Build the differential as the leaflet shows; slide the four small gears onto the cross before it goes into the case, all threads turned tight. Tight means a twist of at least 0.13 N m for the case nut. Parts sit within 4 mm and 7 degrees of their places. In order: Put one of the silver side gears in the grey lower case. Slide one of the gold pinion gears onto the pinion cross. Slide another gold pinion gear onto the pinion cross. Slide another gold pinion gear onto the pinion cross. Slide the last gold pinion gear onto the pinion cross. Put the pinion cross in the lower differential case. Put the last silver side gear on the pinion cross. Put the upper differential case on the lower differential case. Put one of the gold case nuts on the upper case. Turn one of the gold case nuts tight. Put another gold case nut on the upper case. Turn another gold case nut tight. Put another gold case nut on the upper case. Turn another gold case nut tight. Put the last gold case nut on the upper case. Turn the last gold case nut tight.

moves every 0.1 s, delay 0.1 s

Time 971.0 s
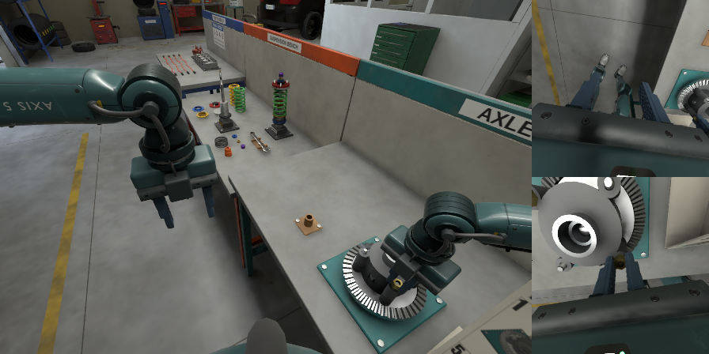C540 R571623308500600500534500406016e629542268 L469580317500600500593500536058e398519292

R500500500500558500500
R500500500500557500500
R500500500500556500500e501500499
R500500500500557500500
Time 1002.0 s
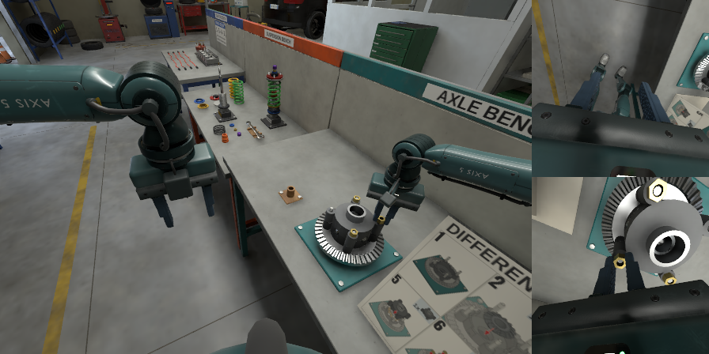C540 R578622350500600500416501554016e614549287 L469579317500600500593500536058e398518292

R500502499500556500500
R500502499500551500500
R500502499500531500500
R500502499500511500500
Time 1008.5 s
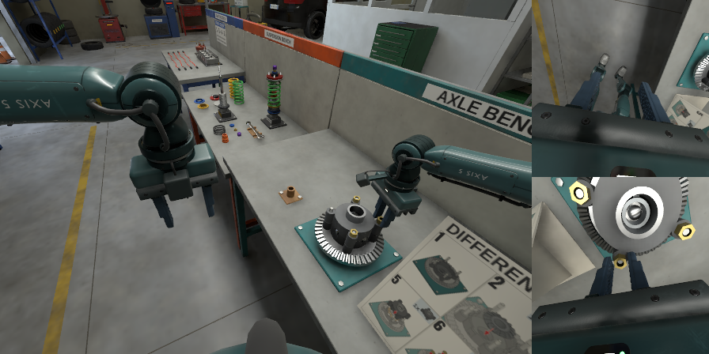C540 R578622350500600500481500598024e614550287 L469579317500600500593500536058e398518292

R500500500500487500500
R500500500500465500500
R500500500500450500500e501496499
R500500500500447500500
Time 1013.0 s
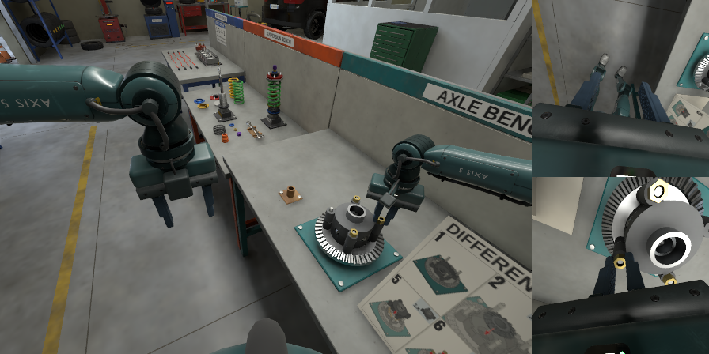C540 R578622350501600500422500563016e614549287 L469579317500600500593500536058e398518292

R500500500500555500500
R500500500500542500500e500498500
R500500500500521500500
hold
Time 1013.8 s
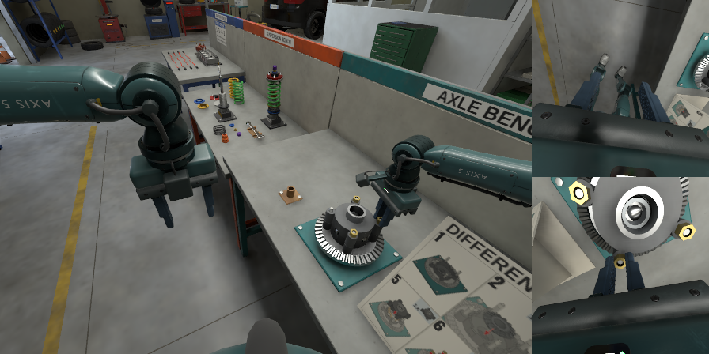C540 R578622350500600500481501598024e614549287 L469579317500600500593500536058e398518292

hold
R500500500500496500500
R500500500500477500500
R500500500500456500500
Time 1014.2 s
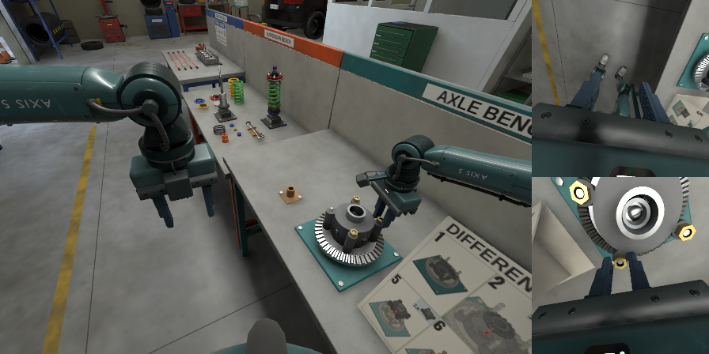C540 R578622350500600500474501597024e614549287 L469579317500600500593500536058e398518292

R500500500500447500500
R500500500500445500500
R500500500500445500500
R500500500500445500500
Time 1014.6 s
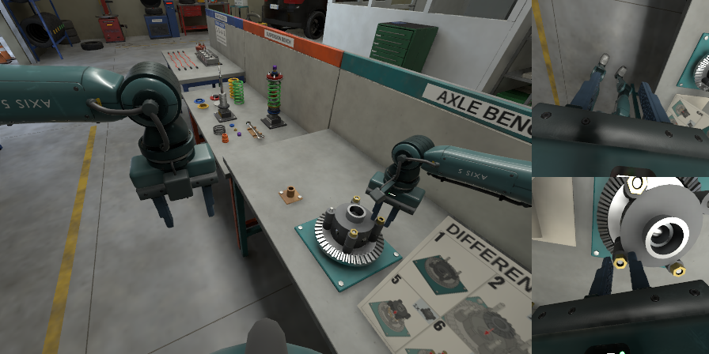C540 R578622350501600500413501549024e614549287 L469579317500600500593500536058e398518292

R500500500500445500500e501497499
R500500500500446500500
R500500500500445500500
R500500500500445500500
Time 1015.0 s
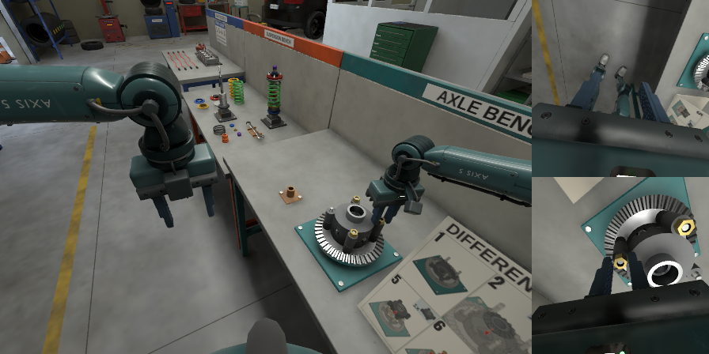C540 R578622350501600500402501478024e614549287 L469579317500600500593500536058e398518292

R500500500500446500500
R500500500500445500500e500495501
R500500500500445500500
R500500500500445500500
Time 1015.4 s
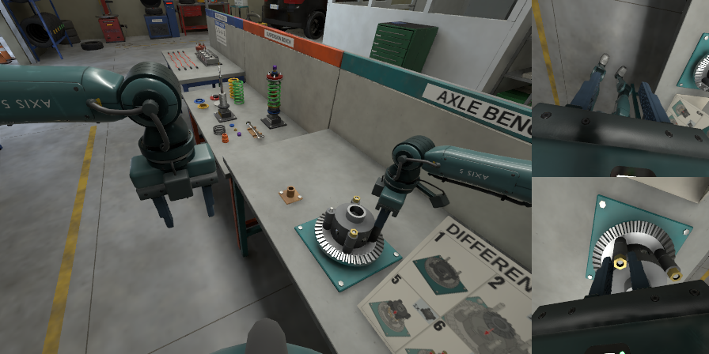C540 R578622350500600501461501408024e614547287 L469579317500600500593500536058e398518292

R500500499500446500500
R500500500500446500500
R500500500500445500500
R500500500500445500500
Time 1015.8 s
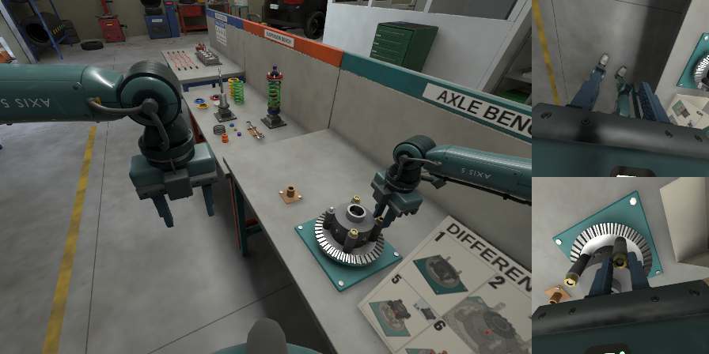C540 R578622350500600501541501409024e614548287 L469579317500600500593500536058e398518292

R500500500500445500500
R500500500500450500476
R500500500500468500500
hold
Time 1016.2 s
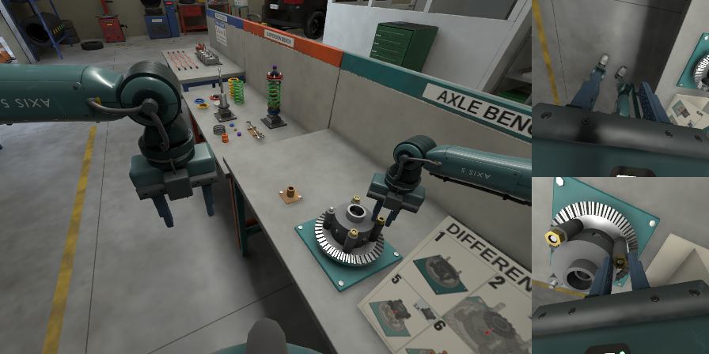C540 R578622350499600500593501463017e614548287 L469579317500600500593500536058e398518292

R500500500500498499500
R500500500500503500500
R500500500500523500500e500498500
R500500500500545500500
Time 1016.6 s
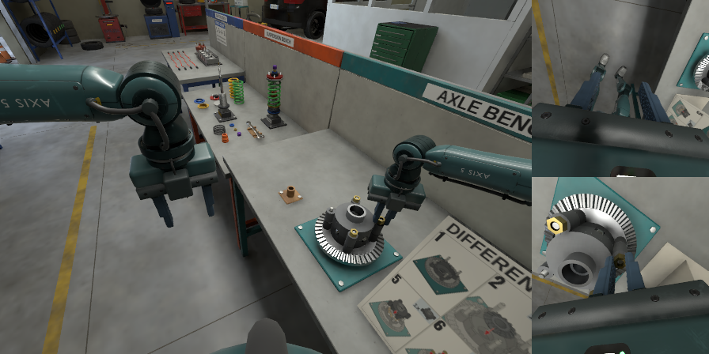C540 R578622350499600500592501461016e614548287 L469579317500600500593500536058e398518292

R500500500500553500500
R500500500500554500500
R500500500500555500500e500499500
R501500500500555500500
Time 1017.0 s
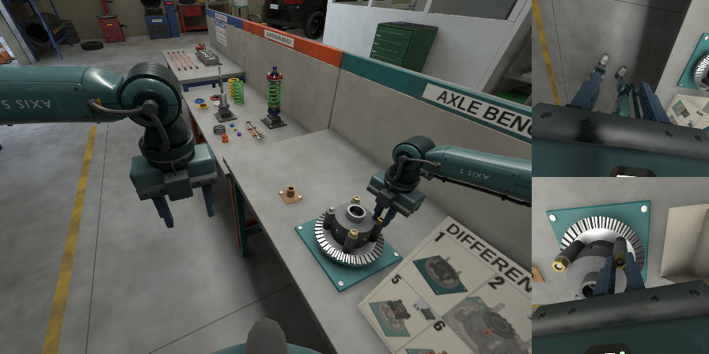C540 R578623350500600500546500411016e614548287 L469579317500600500593500536058e398518292

R501500500500554500500
R501500500500555500500
R501500500500555500500
R501500500500554500500e500499500
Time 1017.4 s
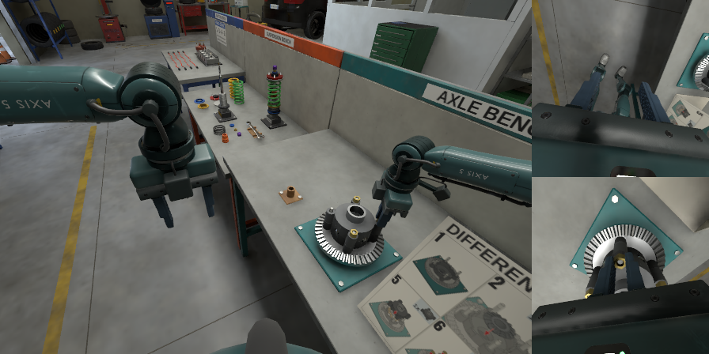C540 R578623350500600500455500411016e614549287 L469579317500600500593500536058e398518292

R501500500500554500500
R501500500500555500500
R500500499500555500500
R500500499500555500500
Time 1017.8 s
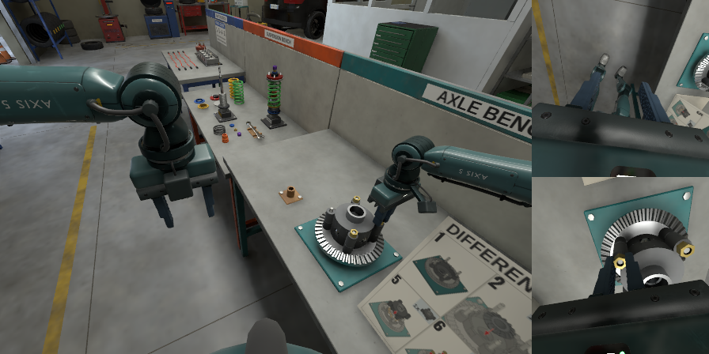C540 R578623350500600500403500474016e614549287 L469579317500600500593500536058e398518292

R500500499500554500500e501498499
R500500499500554500500
R500500499500554500500
R500500499500555500500
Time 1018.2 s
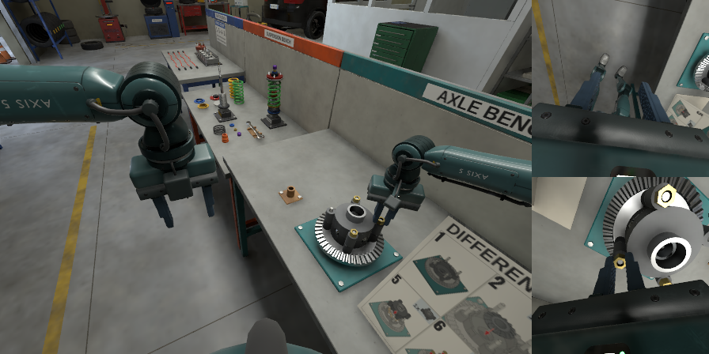C540 R578623350500600500416500554016e614549287 L469579317500600500593500536058e398518292

R500500499500556500500
R500500499500551500500
R500500499500531500500
R500500500500511500500
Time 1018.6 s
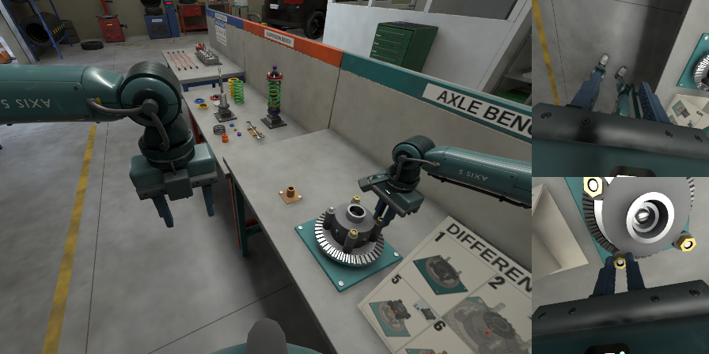C540 R578623350500600500477500597016e614550287 L469579317500600500593500536058e398518292

hold
hold
R500500499500500500510
R500500499500500500508
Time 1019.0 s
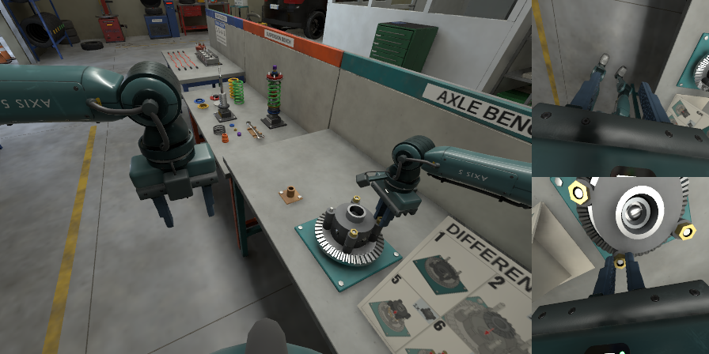C540 R578623350500600500481500598020e614550287 L469579317500600500593500536058e398518292

R500500500
hold
R500500500500487500500
R500500500500465500500e499497502
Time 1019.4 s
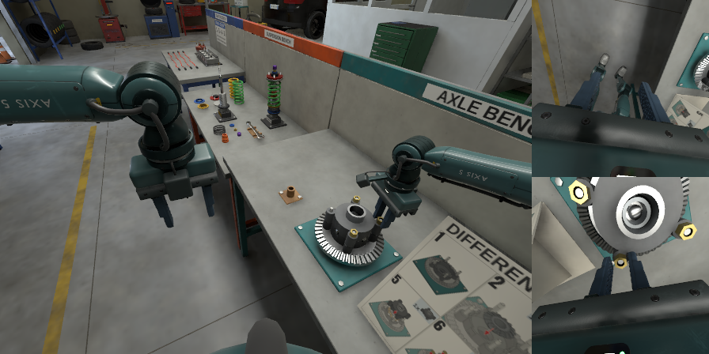C540 R578623350500600500474500596024e614550287 L469579317500600500593500536058e398518292

R500500500500450500500
R500499501500446500500
R500500500500445500500
R500500500500445500500
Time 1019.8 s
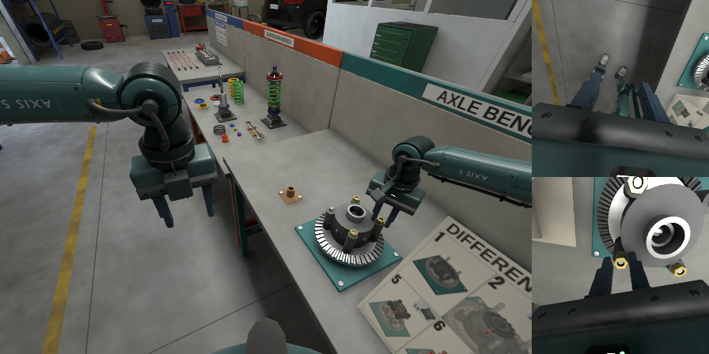C540 R578623350500600500413500549024e614549287 L469579317500600500593500536058e398518292

R500500500500445500500
R500500500500445500500e500496501
R500500500500445500500
R499499501501446500500
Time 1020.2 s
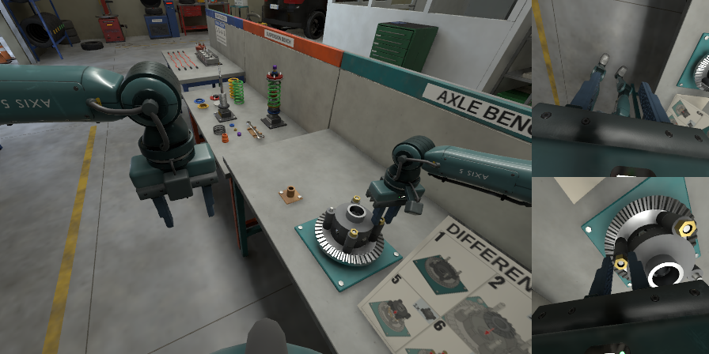C540 R578622350500600500405500467024e614548287 L469579317500600500593500536058e398518292

R500500500500446500500
R500500500500446500500
R500500500500445500500
R500500500500445500500
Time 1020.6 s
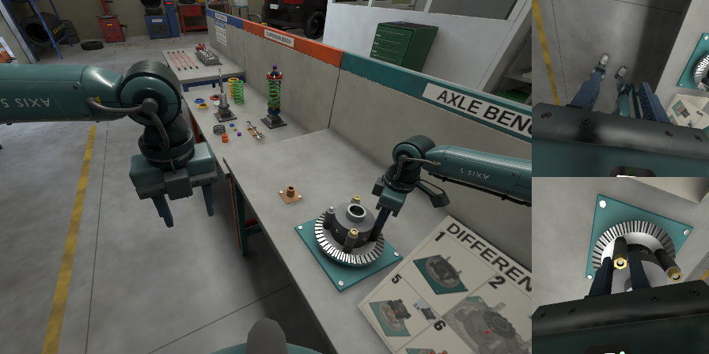C540 R578622350500600501461501408024e614548287 L469579317500600500593500536058e398518292

R500500500500445500500e499496502
R500500500500446500500
R500500500500446500500
R500501499500445500500
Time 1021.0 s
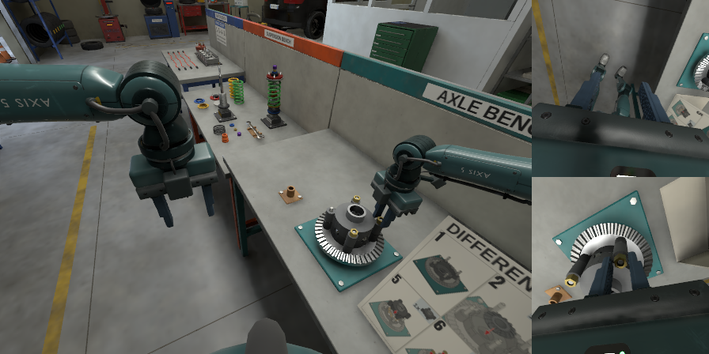C540 R578622350500600500542501409024e614547287 L469579317500600500593500536058e398518292

R500500500500446500500
R500500500500445500500
R500500500500457500476
R500500500500480500500
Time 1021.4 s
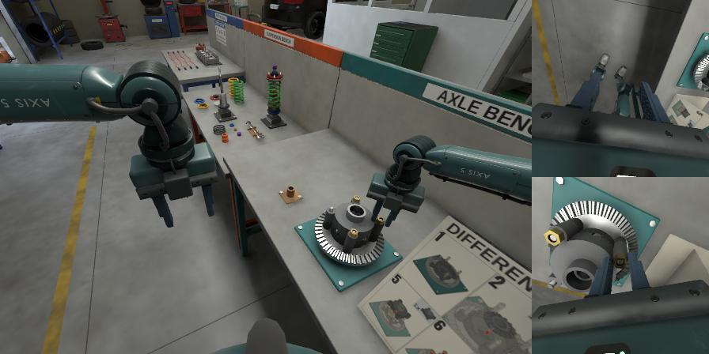C540 R578622350499600500593501464018e614548287 L469579317500600500593500536058e398518292

hold
hold
R500500500500512500500
R500500500500534500500e500498500
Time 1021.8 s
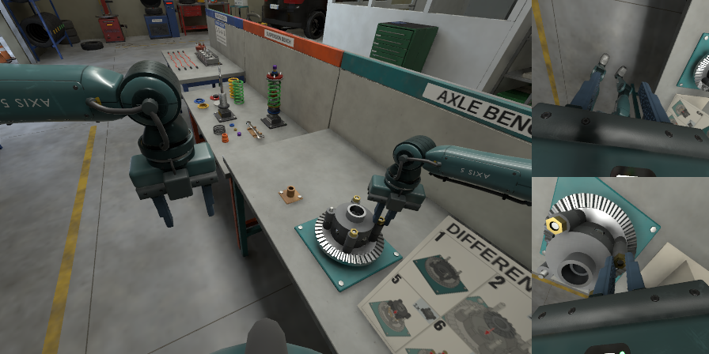C540 R578622350499600500592501460016e614548287 L469579317500600500593500536058e398518292

R500500500500550500500
R500500500500554500500
R501500500500554500500
R501500500500555500500
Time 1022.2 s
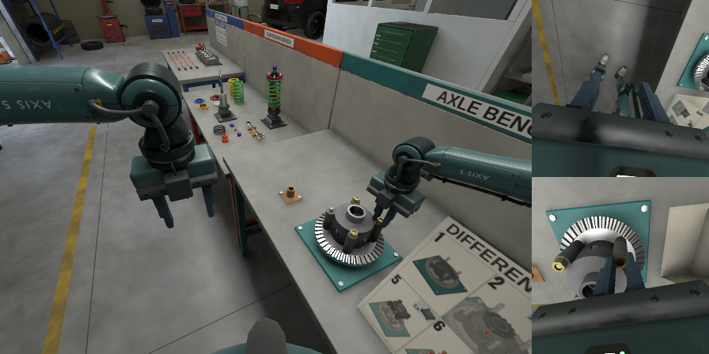C540 R578623350500600500536501407016e614548287 L469580317500600500593500536058e398518292

R501500500500555500500e499498502
R501500500500555500500
R501500500500555500500
R501500500500554500500
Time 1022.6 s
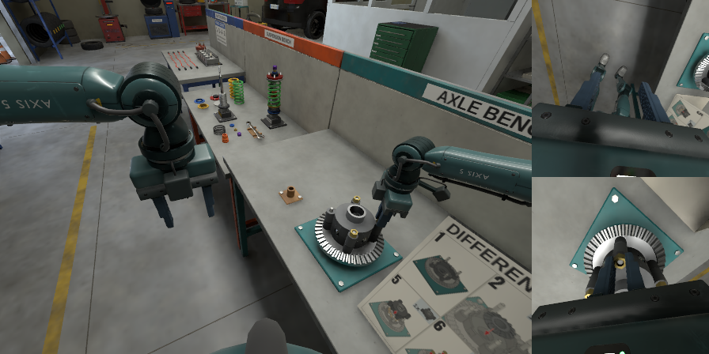C540 R578623350500600501455501411016e614548287 L469579317500600500593500536058e398518292

R501500500500555500500
R501500499500554500500
R501500499500555501500
R501500499500555501500e500498501
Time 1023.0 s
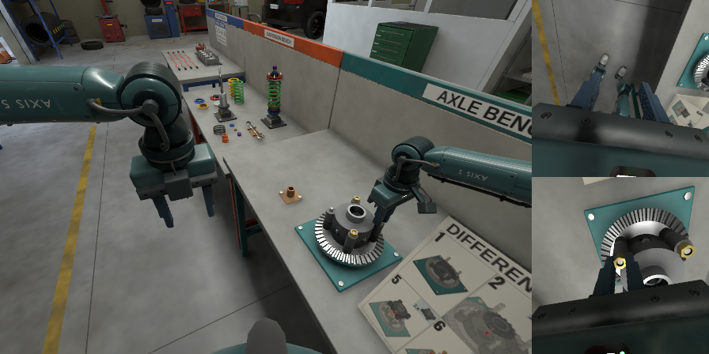C540 R578623350501600501407501464016e614549287 L469579317500600500593500536058e398518292

R500500499500555500500
R500500499500555500500
R500500499500555500500
R500500499500555500500
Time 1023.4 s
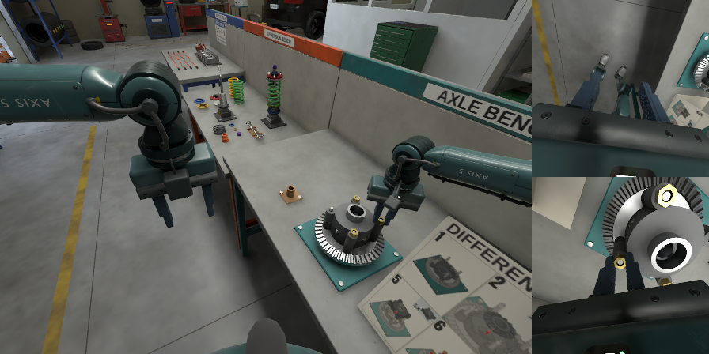C540 R578623350501600500416500554016e614549287 L469579317500600500593500536058e398518292

R500500499500555500500
R500500499500554500500
R500500499500542501500
R500500499500520501500
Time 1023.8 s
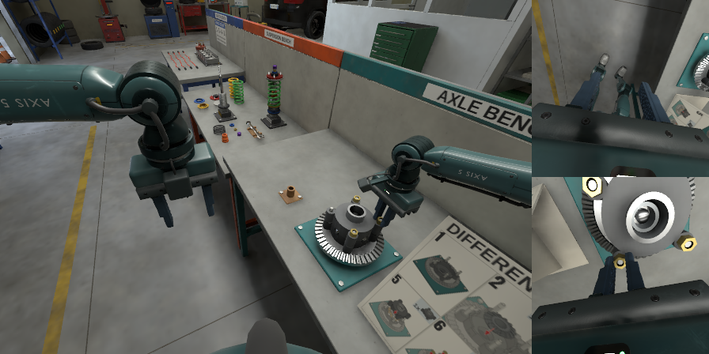C540 R578623350500600500477500597016e614550287 L469579317500600500593500536058e398518292

hold
hold
R500500500500500500510
R500500500500500500508
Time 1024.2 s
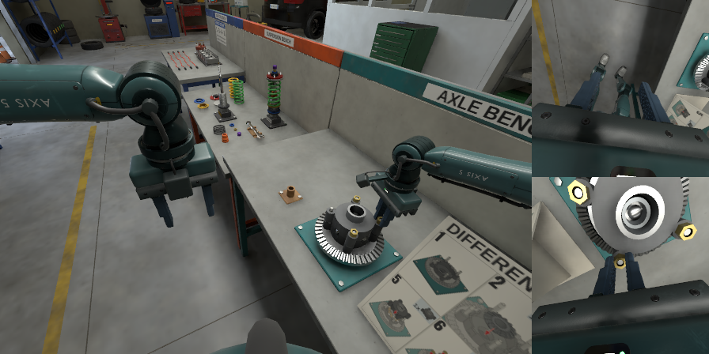C540 R578623350500600500481500598019e614550287 L469579317500600500593500536058e398518292

hold
hold
R500500500500496500500
R500500500500476500500
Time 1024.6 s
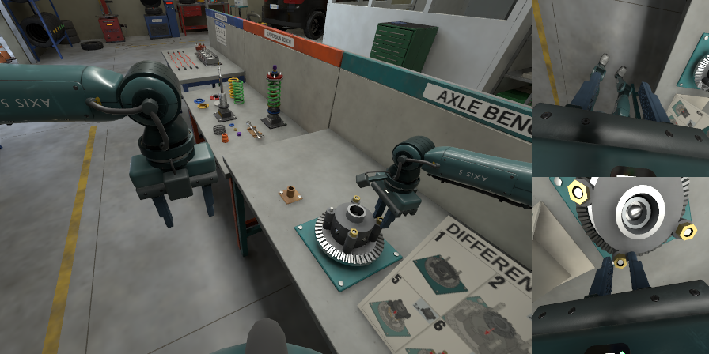C540 R578623350500600500479500598024e614550287 L469579317500600500593500536058e398518292

R500500500500456500500e499496502
R500500500500448500500
R500499500500446500500
R500500500500445500500
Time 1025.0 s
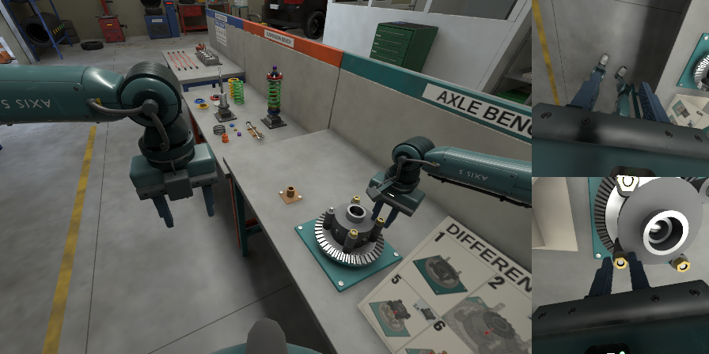C540 R578623350500600500418500558024e614549287 L469579317500600500593500536058e398518292

R500500500500445500500
R500500500500445500500
R500500500500445500500
R500500500500445500500e499496502
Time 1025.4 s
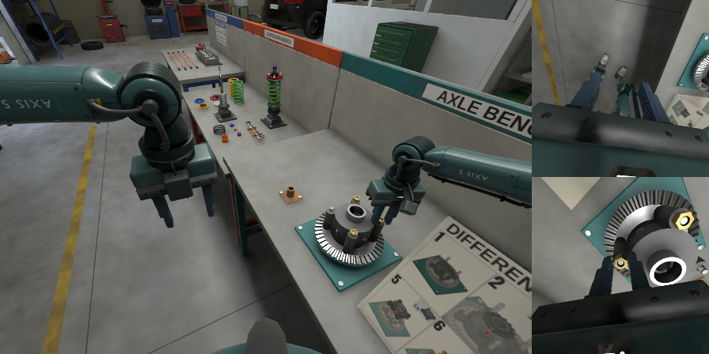C540 R578623350500600500402500478024e614549287 L469579317500600500593500536058e398518292

R500500500500445500500
R499500500501446500500
R500500500500445500500
R500500500500446500500
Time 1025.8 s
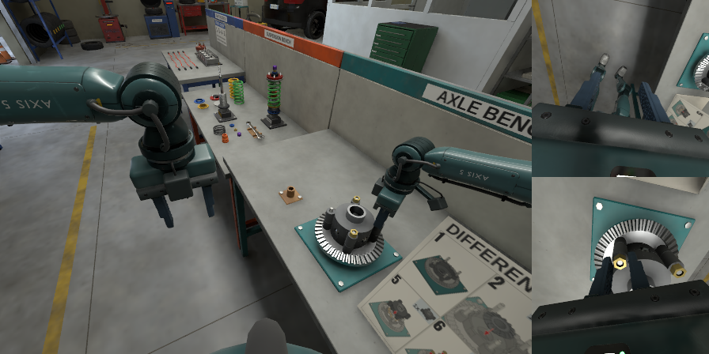C540 R578623350500600501443501418024e614548287 L469579317500600500593500536058e398518292

R500500500500446500500
R500500500500445500500
R500500500500445500500
R500500500500445500500e499497502
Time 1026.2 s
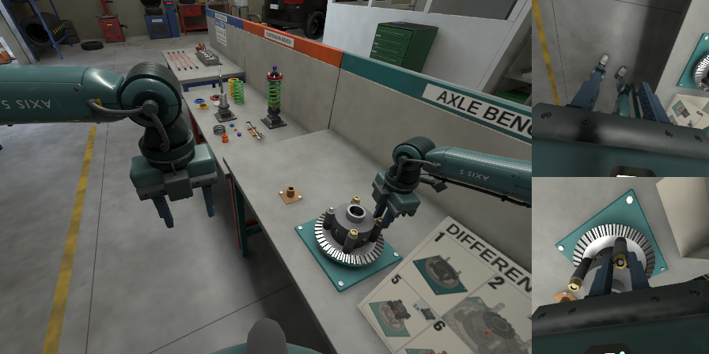C540 R578623350500600500522501402024e614549287 L469579317500600500593500536058e398518292

R500500500500445500500
R500500500500445500500
R500500500500449500476
R500500500500468500500
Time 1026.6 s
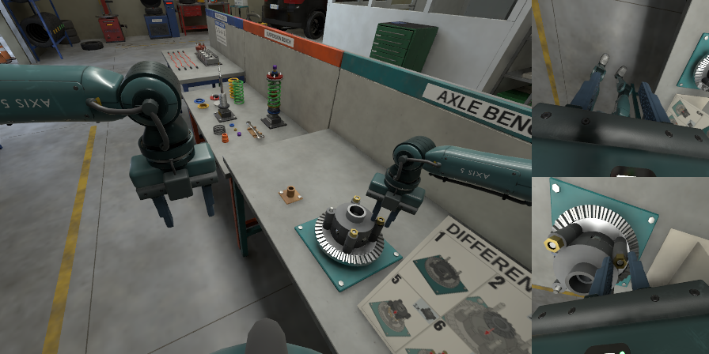C540 R578623350499600500591501459020e614548287 L469579317500600500593500536058e398518292

hold
hold
R500500500500504500500
R500500500500523500500
